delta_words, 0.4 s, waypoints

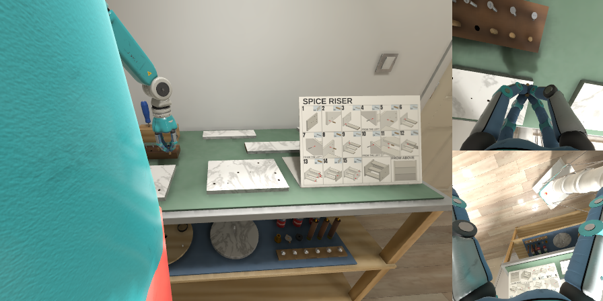R 353 28 -93, 0 100 0, -51 0 86, 126, tips 0 -105 99, 104 0 100, 0 104 100, -104 0 100. L -213 309 554, 0 100 0, 52 0 86, 2, tips 0 7 122, 8 0 123, 0 -8 123, -7 0 122. Base. Head 59 30. Camera 401, 0 50 87, 100 0 0

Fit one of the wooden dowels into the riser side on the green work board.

Rt500499500i501500499m500501499r499500499 L right 124 down 8 near 85 ccw 13 close 2t500484489i476500483m500525482r523500484 B500500500 E500500
